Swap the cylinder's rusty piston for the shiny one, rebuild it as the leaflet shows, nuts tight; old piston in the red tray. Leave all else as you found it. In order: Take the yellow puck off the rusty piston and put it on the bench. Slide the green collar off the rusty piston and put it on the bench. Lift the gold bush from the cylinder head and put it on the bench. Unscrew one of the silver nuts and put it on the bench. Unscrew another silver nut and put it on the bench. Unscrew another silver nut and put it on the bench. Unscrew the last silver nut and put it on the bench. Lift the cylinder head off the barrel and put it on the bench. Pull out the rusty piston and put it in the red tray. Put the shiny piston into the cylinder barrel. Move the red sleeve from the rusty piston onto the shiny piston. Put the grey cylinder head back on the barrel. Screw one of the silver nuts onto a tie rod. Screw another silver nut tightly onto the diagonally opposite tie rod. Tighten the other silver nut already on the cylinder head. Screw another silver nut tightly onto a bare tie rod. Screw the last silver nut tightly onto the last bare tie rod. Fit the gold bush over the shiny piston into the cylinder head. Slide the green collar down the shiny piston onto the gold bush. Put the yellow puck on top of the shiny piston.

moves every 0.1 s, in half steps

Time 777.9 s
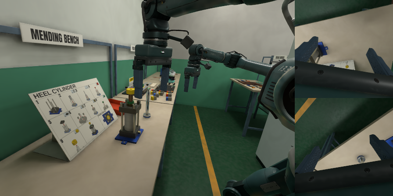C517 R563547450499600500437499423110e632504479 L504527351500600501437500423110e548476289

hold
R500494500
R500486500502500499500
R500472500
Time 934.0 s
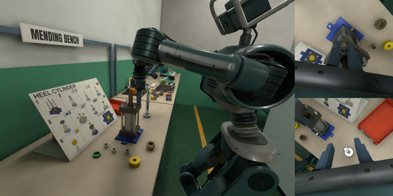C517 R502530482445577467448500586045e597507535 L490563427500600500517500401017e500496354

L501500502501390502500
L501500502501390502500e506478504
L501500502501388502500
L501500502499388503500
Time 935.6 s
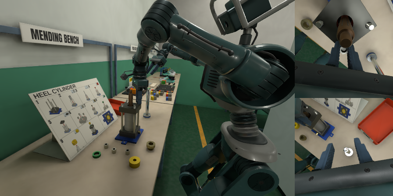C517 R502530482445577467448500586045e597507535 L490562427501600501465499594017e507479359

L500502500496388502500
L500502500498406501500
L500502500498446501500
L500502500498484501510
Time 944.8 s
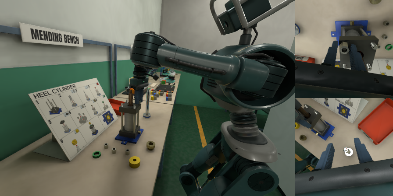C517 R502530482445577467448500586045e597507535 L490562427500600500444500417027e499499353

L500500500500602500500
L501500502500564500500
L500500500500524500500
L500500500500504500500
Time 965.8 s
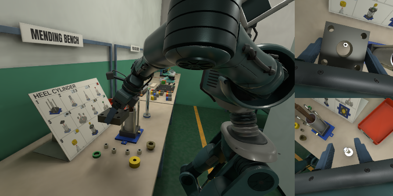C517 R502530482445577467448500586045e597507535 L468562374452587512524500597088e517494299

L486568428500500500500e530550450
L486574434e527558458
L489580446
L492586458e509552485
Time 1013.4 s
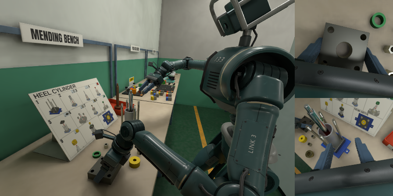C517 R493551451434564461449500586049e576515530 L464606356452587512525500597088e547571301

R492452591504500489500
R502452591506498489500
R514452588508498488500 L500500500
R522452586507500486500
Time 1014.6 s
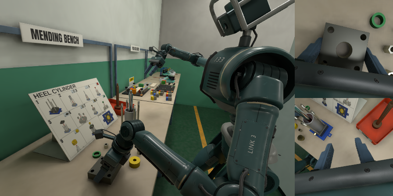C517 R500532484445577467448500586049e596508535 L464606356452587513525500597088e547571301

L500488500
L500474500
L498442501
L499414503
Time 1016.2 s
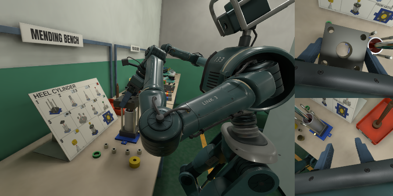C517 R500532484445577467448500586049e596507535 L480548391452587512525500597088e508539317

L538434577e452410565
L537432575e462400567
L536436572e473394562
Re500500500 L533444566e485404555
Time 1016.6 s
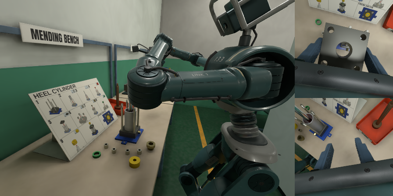C517 R500532484445577467448500586049e596507535 L488536407452587512525500597088e500519331

L528468553501500502500e492426543
L519492538e498452525
L511510519e500476511
L505516507e500496500
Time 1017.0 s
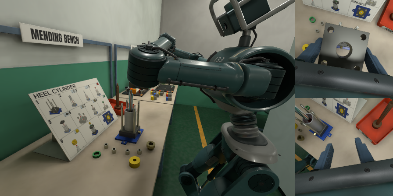C517 R500532484445577467448500586049e596508535 L491535414452587512524500597088e499508338

L503508501e500496496
R502500499
hold
L502494499
L500494500
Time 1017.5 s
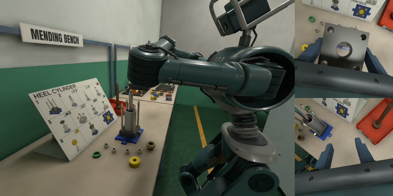C517 R500532484445577467448500586049e596507535 L491537414452587512525500597088e499508337

L493494503e500496500
L481494511e501486502
L461494521e501478508
L449496529e501480517
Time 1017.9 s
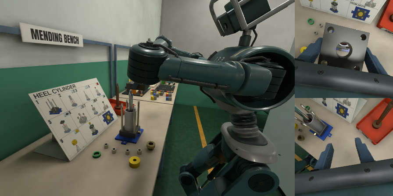C517 R500532484445577467448500586049e596507535 L487537417452587512524500597088e499506338

L453504527e499496518
L465516520e498512510
L482534510e498520505
L497548503e498526501
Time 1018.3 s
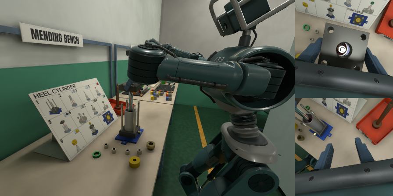C517 R500532484445577467448500586049e596507535 L478542421452587512524500597088e498508341

L504556500e498530496
L504558498e499530492
L504544498e499522494
L502526499e500512496
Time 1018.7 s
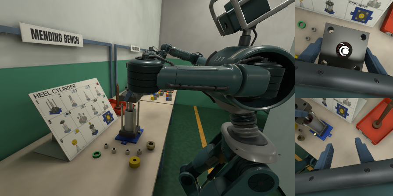C517 R500532484445577467448500586049e596507535 L478555421452587512524500597088e498514340

L502508499e500502500
hold
L503492501
hold
hold
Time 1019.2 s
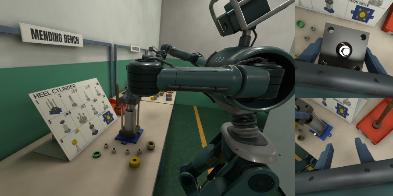C517 R500532484445577467448500586049e596507535 L478557421452587512524500597088e498515340

hold
hold
L504492498
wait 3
L502496499
L502498499
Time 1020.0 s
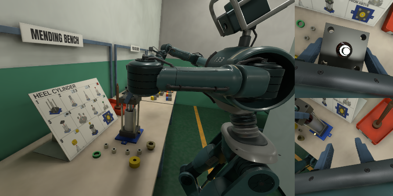C517 R500532484445577467448500586049e596507535 L478557421452587512524500597088e498515340

L503502501
L503504501
L502506499
L502506499
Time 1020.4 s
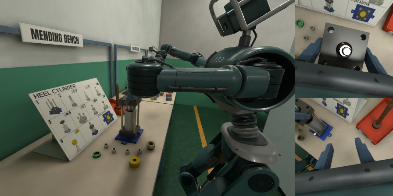C517 R500532484445577467448500586049e596507535 L478559421452587512524500597088e498516340

L502506499
L502504499
L503502501
L502502499
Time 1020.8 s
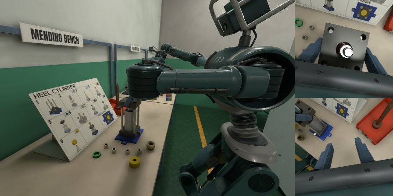C517 R500532484445577467448500586049e596507535 L478561421452587512524500597088e498517340

L502504499
L502504499
L503504501
L503504501
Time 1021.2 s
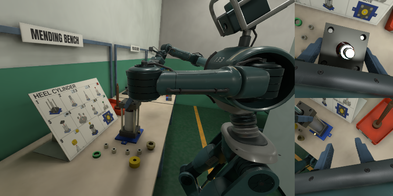C517 R500532484445577467448500586049e596507535 L478563421452587512524500597088e498518340

L504506500
L502504499
L502504499
L502504499
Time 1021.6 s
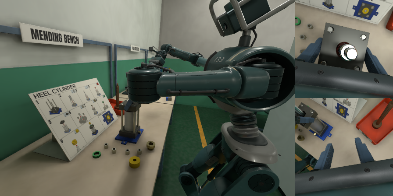C517 R500532484445577467448500586049e596507535 L478566421452587512524500597088e498519340

L502504499
L503504501
L503504501
L503504501
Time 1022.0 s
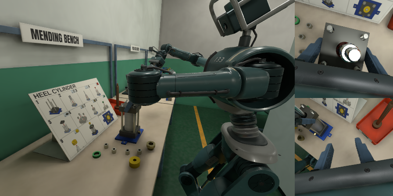C517 R500532484445577467448500586049e596507535 L478568421452587512524500597088e499521340

L502504499
L502508499
L502512499
L502494499
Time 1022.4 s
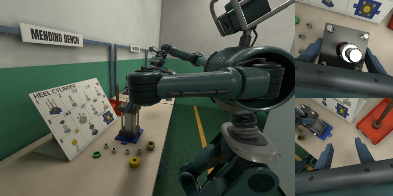C517 R500532484445577467448500586049e596507535 L478569421452587512524500597088e499521340

hold
hold
hold
hold
hold
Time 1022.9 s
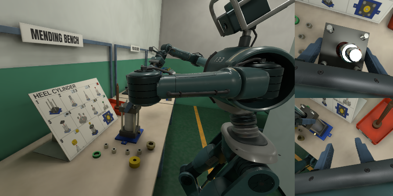C517 R500532484445577467448500586049e596508535 L478569421452587512524500597088e499521340

L500500500500500500519
hold
hold
L502502499
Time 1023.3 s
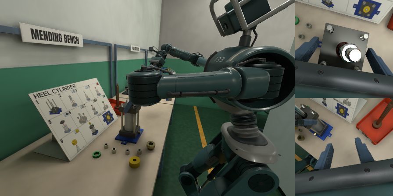C517 R500532484445577467448500586049e596507535 L478568421452587512524500597107e499521340

L502500499
L502488499
L500470500
L499444498499496498500
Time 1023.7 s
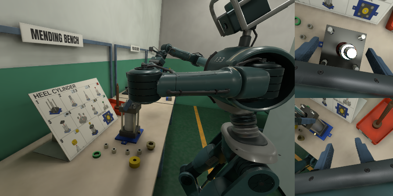C517 R500532484445577467448500586049e596507535 L479564421452587512524500597107e498520340

L500422496498492495500
L496406486498486490500
L491404474496480486500
L484422454497476484500
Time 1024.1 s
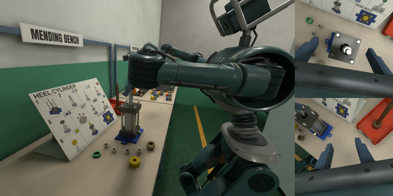C517 R500532484445577467448500586049e596507535 L477544417458591505513500599107e498510341

L479452437497474484460e506462465
L472488421498472481460
L468518411500470480460
L469548415502470480460
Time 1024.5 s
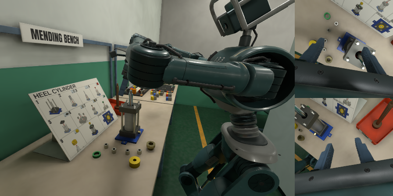C517 R500532484445577467448500586049e596507535 L472543400471596498491500600080e500507331

L474566426502470480460
L481582441502472480460
L485594452503474481460
L489602465504476485500
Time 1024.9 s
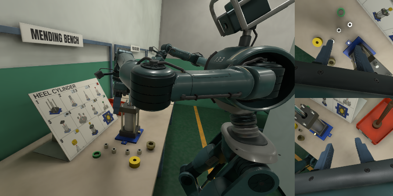C517 R500532484445577467448500586049e596507535 L468562387486599496471500596044e502516321

L492604473505478487500
L496606482505480487500
L499606487504482489500
L499598494505484491500
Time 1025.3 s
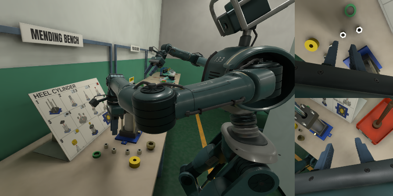C517 R500532484445577467448500586049e596507535 L467585384496600498457500590026e504527319

L501586497505486491500
L502560499502492495500
L501536502501496497500
L501516502
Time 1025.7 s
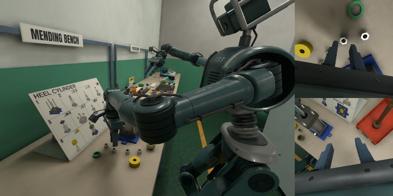C517 R500532484445577467448500586049e596507535 L467597384500600500452500588026e505534320

hold
hold
L499500498
L499508498
L500518500
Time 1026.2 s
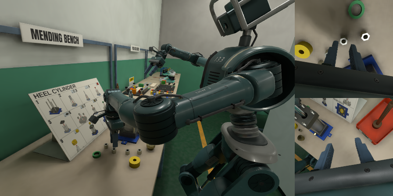C517 R500532484445577467448500586049e596507535 L467597383500600500452500588026e506534320

L498532501
L498542501
L500538500
L500524500
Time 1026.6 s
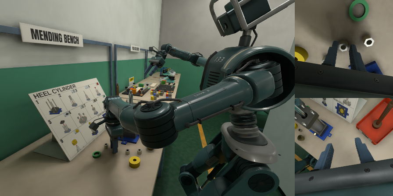C517 R500532484445577467448500586049e596507535 L467605383500600500452500588026e506537321

L500512500
hold
hold
L500500500500500500474
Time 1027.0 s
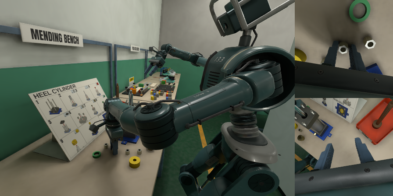C517 R500532484445577467448500586049e596507535 L467607383500600500452500588026e506538321

hold
hold
hold
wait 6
L499490498
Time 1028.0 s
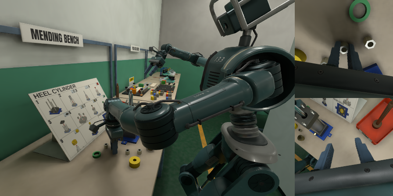C517 R500532484445577467448500586049e596507535 L467607383500600500452500588017e506538321

L500474500e496482495
L501448502500496500500
L502426504500494500500
L500410511500492500500
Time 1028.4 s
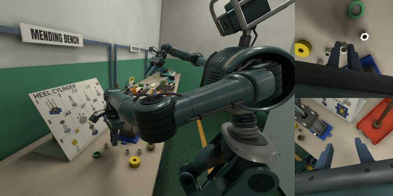C517 R500532484445577467448500586049e596507535 L467594384499600500449500586017e505533320

L501404517500488500500
L502400530500488500500
L503404538499488498500
L506410550499488498500
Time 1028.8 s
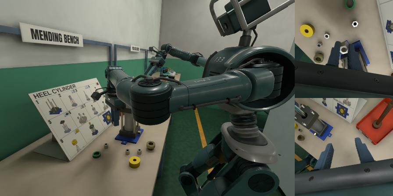C517 R500532484445577467448500586049e596507535 L467573391500600500442500581017e502525323

L506416559500488500500
L507424567501488502500
L508430573500488500500
L509440570500490500500
